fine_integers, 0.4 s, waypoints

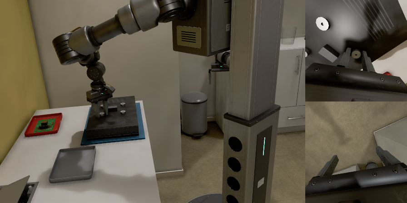R 425 -503 25, 0 0 -100, 74 68 0, 110. L 471 327 74, 0 0 -100, 3 100 0, 32. Base. Camera -702 972 645, 72 -59 -37, -65 -76 -6
42468,-50319,2497,-12639,-28758,1,11000,47120,32730,7356,401,31388,52,3161,0,0,0

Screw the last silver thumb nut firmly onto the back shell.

42466,-50313,2499,-12638,-28755,-1,11000,47134,32730,7341,-4650,31052,58,3161,0,5,3
